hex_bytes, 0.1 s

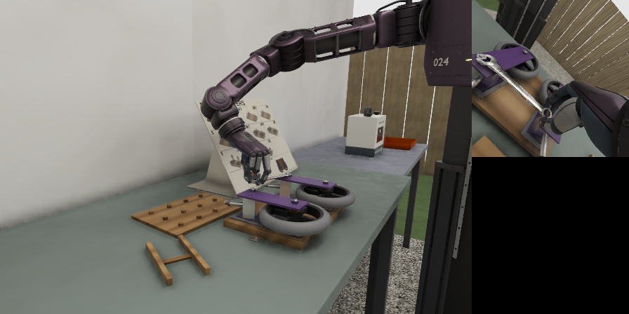R 48 209 734, 3 100 -2, 85 -4 -52, 12, tips 14 26 104, 21 52 105, 5 50 104, -9 36 47, -18 35 42. Base. Camera 307, 0 21 98, 100 -1 0

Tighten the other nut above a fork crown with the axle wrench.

7F8804804800800800FE2800800800800800800800800800800800800800800800800800800
